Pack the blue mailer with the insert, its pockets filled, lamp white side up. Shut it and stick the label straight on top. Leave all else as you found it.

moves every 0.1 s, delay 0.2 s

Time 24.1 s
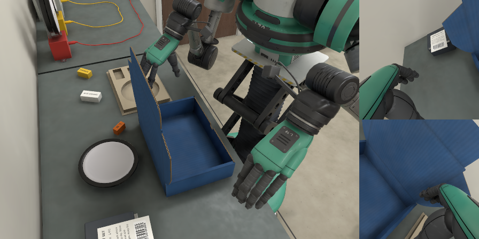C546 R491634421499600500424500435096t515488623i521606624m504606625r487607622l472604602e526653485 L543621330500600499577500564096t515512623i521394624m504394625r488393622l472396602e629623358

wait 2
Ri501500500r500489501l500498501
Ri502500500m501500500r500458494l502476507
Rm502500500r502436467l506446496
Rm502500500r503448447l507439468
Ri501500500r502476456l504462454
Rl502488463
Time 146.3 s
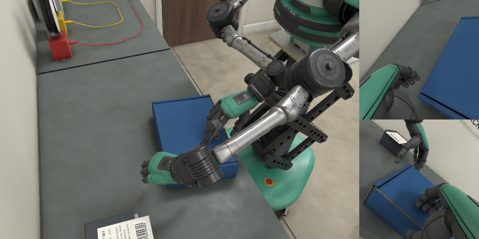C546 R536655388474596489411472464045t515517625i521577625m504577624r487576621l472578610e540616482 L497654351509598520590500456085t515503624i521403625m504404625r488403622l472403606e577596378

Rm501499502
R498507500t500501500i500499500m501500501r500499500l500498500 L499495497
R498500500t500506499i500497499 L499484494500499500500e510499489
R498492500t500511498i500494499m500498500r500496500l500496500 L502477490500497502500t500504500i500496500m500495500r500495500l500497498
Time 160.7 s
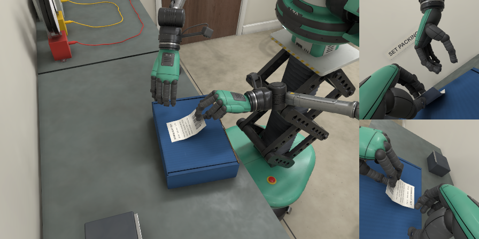C546 R498640410500600500488500401035t515522624i521572625m504572626r487572621l472574610e518596516 L519644394428567484565574515000t515458623i523446624m506447624r490457556l478458551e634602357

R506510464500501500500
R505512468
R504514478
R502516488
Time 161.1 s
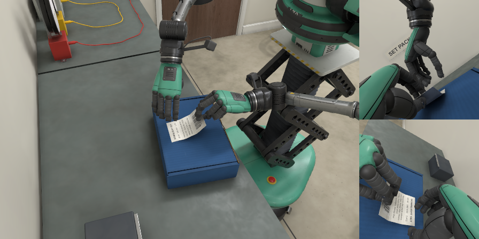C546 R500644397500600500487500401035t515522624i521572625m504572626r487572621l472574610e522597502 L519644394428567484565574515000t515458623i523446624m506447624r490457556l478458551e634602357

R500517496e504504494
R500516499
R500509500
hold
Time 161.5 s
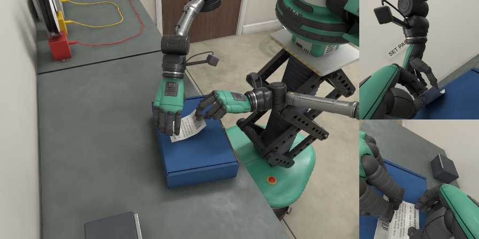C546 R501650390500600500487500401035t515522624i521572625m504572626r487572621l472574610e526599495 L519644394428567484565574515000t515458623i523446624m506447624r490457556l478458551e634601357

hold
R500500500
R500502500
R500505500
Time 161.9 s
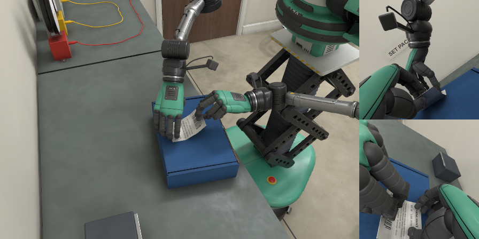C546 R501653390500600500487500401035t515522624i521572625m504572626r487572621l472574610e526600495 L519645394428567484565574515000t515458623i523446624m506447624r490457556l478458551e634601357

R500506500
R500507501
hold
hold
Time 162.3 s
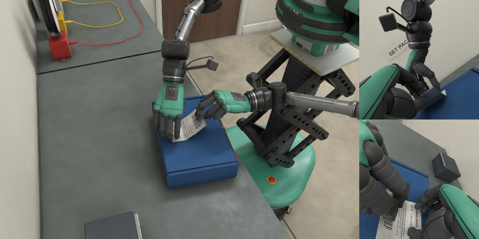C546 R501653390500600500487500401035t515522624i521572625m504572626r487572621l472574610e526600495 L519644394428567483565574515000t515459623i523446624m506447624r490457556l478458551e633601357

Rm500500499
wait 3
Rm500500501
hold
hold
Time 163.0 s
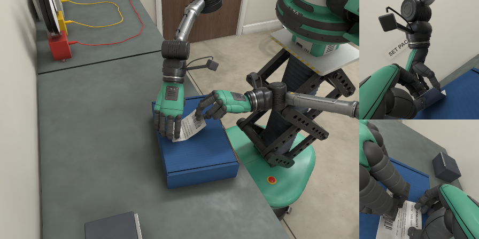C546 R501653390500600500487500401035t515522624i521572625m504572625r487572621l472574610e526600495 L519644394427567484565574515000t515459623i523446624m506447624r490457556l478458551e633601357

Lt500497499i500502500m500502500
Rt501500501 Lt500501500i500501500m500501500
Li500499500m500499500
Lt500502500i500498500m500498500
Lt500502500i500497500m500497500
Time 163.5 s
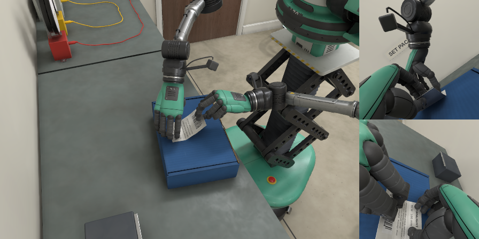C546 R501653390500600500487500401035t515522624i521572625m504572625r487572621l472574610e526600495 L519644394427567484565574515000t515460623i523447625m507447625r490457556l478458551e634601357

Lt500503500i500496500m500496500
Lt500509500i500493500m500492500r500502503l500501503
Lt500510500i500493500m500492500r500501503
Rt501499500 Lt500510501i500494501r500502506l501502506
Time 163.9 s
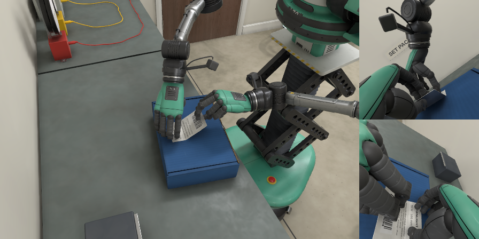C546 R501653390500600500487500401034t515522625i521572625m504572626r487572621l472574610e526600495 L519644394427567484565574515004t515463623i523443625m507443625r490457556l478458551e634601357

Lt500507501l500501504
L501500500l500500503
L504500500r500500502l500500502
L507500501r500500502
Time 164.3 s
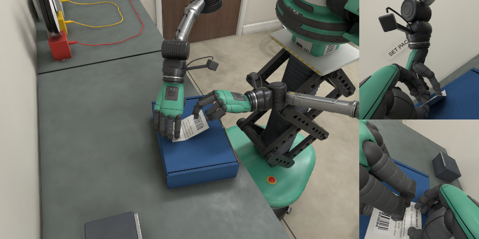C546 R501653390500600500487500401035t515522624i521572625m504572625r487572621l472574610e526600495 L519644394427567484565574515023t515474624i523436625m507436625r490459562l478460556e634601357

L510500502t499499500r500500502
L512499503r500500502l501500501
R499506501t498500500m500501500 L513499503t499498500
Rt496501500 L517497504t499498499
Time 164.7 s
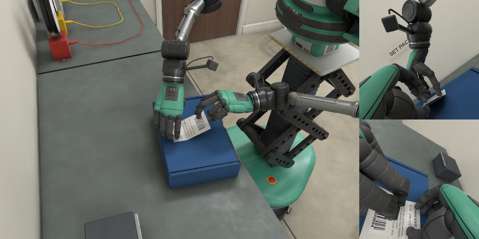C546 R501653390500600500487500401036t518521625i521572625m504571625r487572621l472574610e526600495 L521645394427567483565575515023t516474625i523436626m507436625r490459564l478460558e635601357

Rt494501500 L524494506t499498499r500501501l500501501
Rt493501500 L528489507t499498499
L529486506
Rt495500500 L525484505t500499500
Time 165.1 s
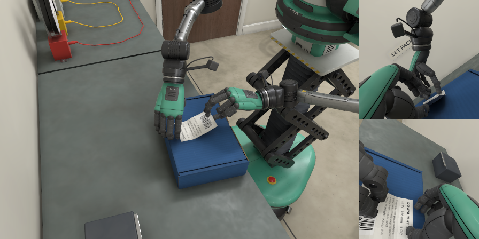C546 R501653390500600500487500401035t518522624i521572625m504572625r487572621l472574610e526600494 L529643396427567483565575515021t515472624i523436626m507436625r490460566l478461559e640600357

L521484504
Rt496499500 L513489503500501500500l501500500
hold
hold
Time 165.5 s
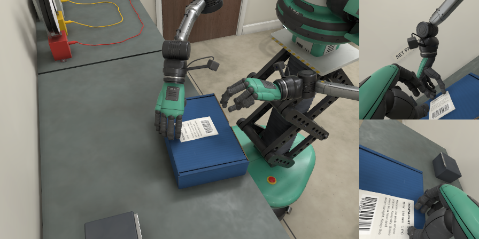C546 R502653390500600500487500401034t515523624i521572625m504572625r487572621l472574610e526600494 L539637398427567483565574515020t515471624i523436626m507436625r490460566l478461560e650595357

hold
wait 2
Rt495499501 L498501499
L498502498
hold
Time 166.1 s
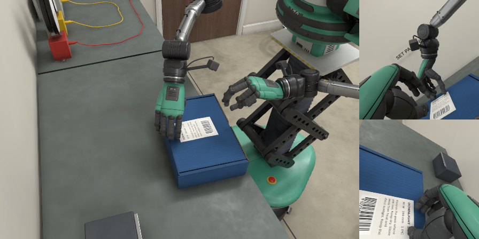C546 R502653390500600500487500401035t515522624i521572625m504572625r487572621l472574610e526600494 L540636399427567484565575514019t515471624i523436626m507436625r490460566l479461560e652594357

Rt495498500
L499500500
hold
L500499500
hold
Rt495498499
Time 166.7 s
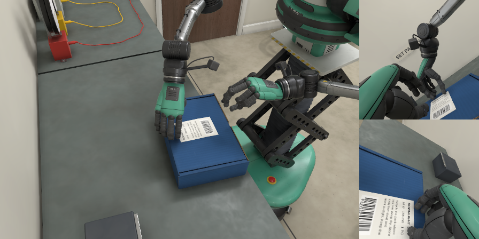C546 R502653390500600500487500401035t515522625i521572625m504572625r487572621l472574610e526600494 L540637398427567484565575514019t515471624i523436626m507436625r490460566l479461560e652594357

hold
Rt496497500
hold
R497505502t496495500i500502500m500502500r500502500l500502500 L500501500500499501500
R498501502 L500507502498497505500
R500495502m500501500 L501513504497495510500
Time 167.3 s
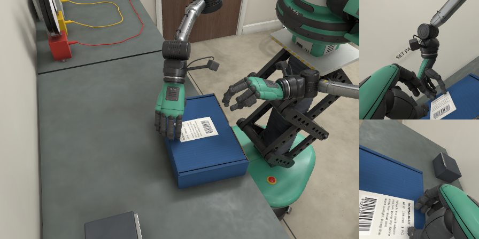C546 R502653390500600500487500401035t515522624i521572625m504572625r487572621l472574610e526600494 L540636398427567484565575514019t515471624i523436626m507436625r490460566l479461560e652594357

R510490503t497496500 L502517506496494512500e477522500
R522489504t502500501 L504517506495494513500
R530496506t503502501 L505517506494494513500
R531503506t504503500 L506517507495494513500
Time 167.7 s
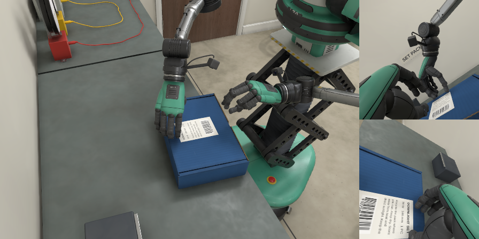C546 R503651390500600500487500401041t511517624i521574625m504574625r487574621l472576610e525600496 L540640399421557477555582515019t515471624i523436626m507436625r490460566l479461560e646600357

R523510505 L509517507496494511500
R513512502 L513516506496495508500
R504510501 L514516504
R502507500 L514517502
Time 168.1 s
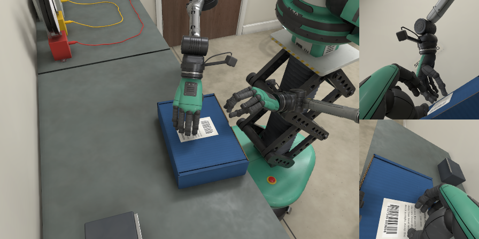C546 R514652393499600500487499401039t515520624i521574625m504574625r487574621l472576610e523601501 L542647401415541467539591513019t515471624i523436626m507436625r490460566l479461560e638611360

L511518500500501499500
Rt502497501i500502500m500502500r500502500l501502500 L508520500
R500502500m500503500 L505521500
R502496501 L504521500
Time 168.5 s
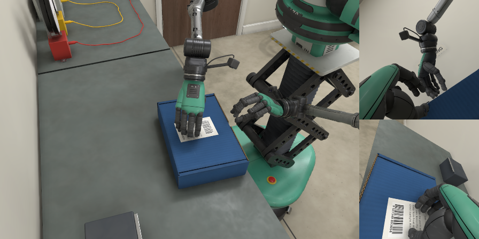C546 R515653393499600500487500401038t513520624i521574625m504574625r487574621l472576610e524602501 L548653402414537464535593511019t515471624i523436626m507436625r490460566l479461560e638615362

R507491503t503496501m500502500e497493504 L503520500e494508504
R513489504t501498500 L503519501e493507504
R519495505t500500499m500499500 L502511501
R520503506t499501500m500499500
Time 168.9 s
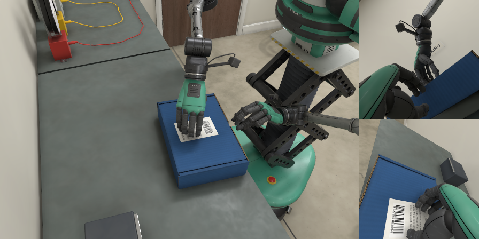C546 R516652393500600500487500401043t516517625i521576625m504577625r487576621l473578610e523601502 L550662402414537465536593511019t515471624i523436626m507436625r490460566l479461560e637618364

R515508505t499501500
R508510502 L500500499
R503509501
R501507500
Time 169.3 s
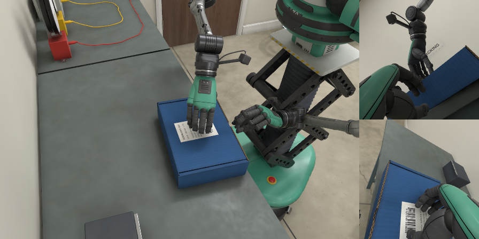C546 R524652395500600500487500401043t515517625i521576625m504576625r487576621l473578610e522601504 L550665402414537465536593511019t515471624i523436626m507436625r490460566l479461560e636620364

R500507500
R500507500
hold
Rt502500500
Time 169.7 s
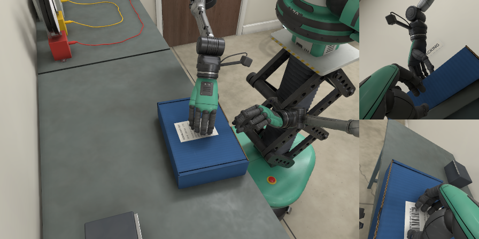C546 R524653395500600500487500401043t514518624i521576625m504576625r487576621l473578610e522601504 L550665402414537465536593511019t515471624i523436626m507436625r490460566l479461560e636620364

hold
Rt502501500
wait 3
Rt503501501 L500500499
hold
L500500500
L500500500
hold
R500500502t503495500i500505500m500506500r500506500l500506500
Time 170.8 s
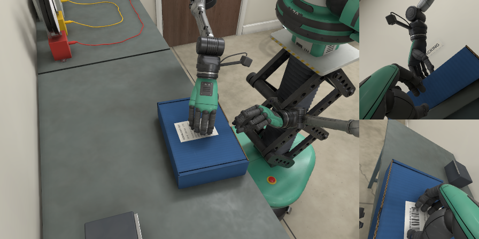C546 R524653395500600500487500401043t514518624i521576625m504576625r487576621l473578610e522601504 L551665402414537465536593511019t515471624i523436626m507436625r490460566l479461560e636620364

R499486505500501500500t503487500i500511500m500511500r500511500l500512499
R496470513499503500500t502482500i500513500m500513500r500513500l500512499 L496500501
R493459524499506500500t499489500e488480524 L491499504
R491460535500508500500t498497500i500504500m500504500 L486498505
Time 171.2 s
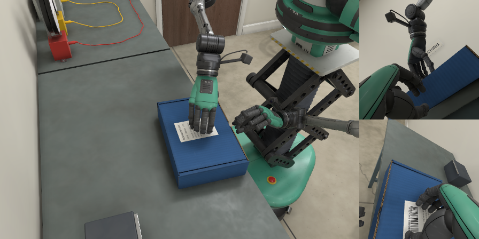C546 R524650397500600501486501401058t517510625i521583626m504583625r487584621l473587609e522601505 L550665402414538465536593511019t515471624i523436626m507436625r490460566l479461560e636620364

R490463540500509500500 L484499504
R489467543500510500500 L485499501
R488472544501510499500 L487500498
R489477539501509499500 L487500495
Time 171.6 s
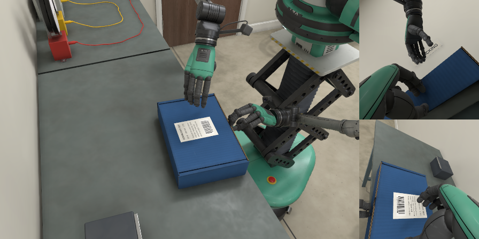C546 R521634411499600499474499403071t516504625i521590626m504589625r487590621l473591608e517594517 L545665404414537465536593511019t515471624i523436625m507436625r490460566l479461560e633621365

R491483531501508500500e499489528 L486500494i501498500
R495490521501505500500 L486500494
R497495510 L487500495
L487500495i500497501
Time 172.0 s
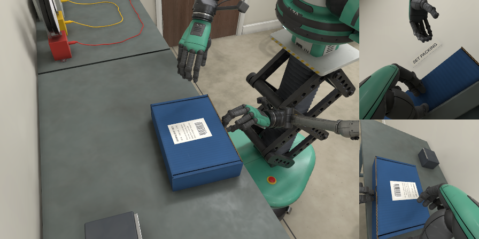C546 R517626426499600499462499407070t515504625i521590626m504589625r487590621l473591609e516589532 L539664402414537465536593511019t515471624i524437625m507436625r490460566l479461560e631622366

L487500495
L490500496i500497501
L495500498
hold
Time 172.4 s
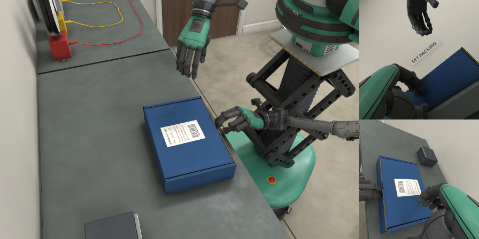C546 R517625427500600500462500408070t515504625i521590626m504589625r487590621l473591609e516588534 L534665400414537465536593511019t515471624i524437625m507436625r490460566l479461560e629622366

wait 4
L501500501i501497501
hold
hold
L500500500i500499500
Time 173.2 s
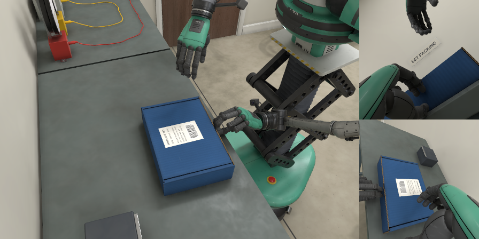C546 R516625427500600500462500408070t515504625i521590626m504589625r487590621l473591609e516588534 L534665400414537465536593511020t515471624i524435625m507436625r490460566l479461560e628622366

hold
L506496501
L517490503i499500500e509492494
L527481500t500506501i499495500m500494501e518484490
L531471494t500512500i500490499m500488500e527476487
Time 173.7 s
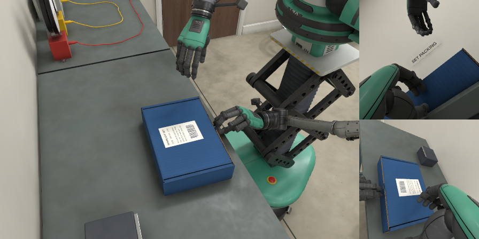C546 R516625427500600500462500408070t515504625i521590626m504589625r487590621l473591609e516588534 L535664400414537465536593511021t515471624i524434626m507436625r490460566l479461560e629621366

L530465487t500517500i500485499m500483500
L526463482500500500500t500515500i500486500m500485500
L521467481
R500500500 L514473484
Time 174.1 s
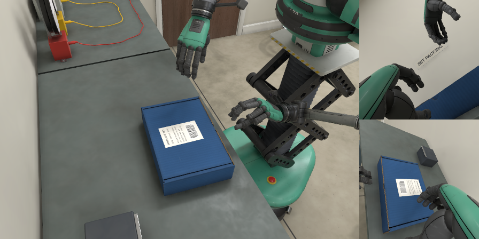C546 R517625427500600500462500408070t515504625i521590626m504589625r487590621l473591609e516588534 L548652397414538465536593511047t515484624i524422625m507422625r490460566l479461560e639612361

L508483489
L504492495
L501498499
hold
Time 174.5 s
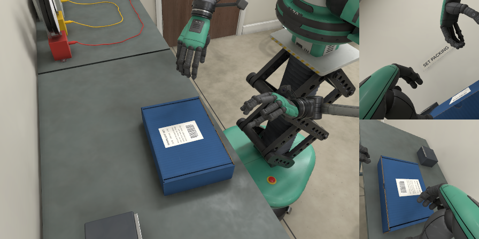C546 R517625427500600500462500408070t515504625i521590626m504589625r487590621l473591609e516588534 L553642391414538465536592511060t515491625i523416626m507416625r490460566l479461560e651601359

hold
hold
hold
hold
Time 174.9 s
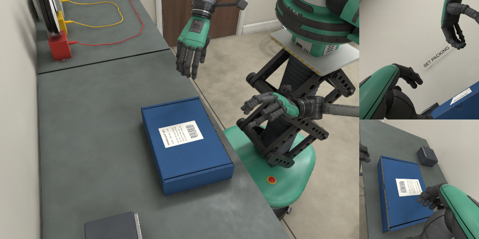C546 R517625427500600500462500408070t515504625i521590626m504589625r487590621l473591609e516588534 L553642391414538465536593511060t515491625i523416626m507416625r490460566l479461560e652601359

hold
hold
hold
hold
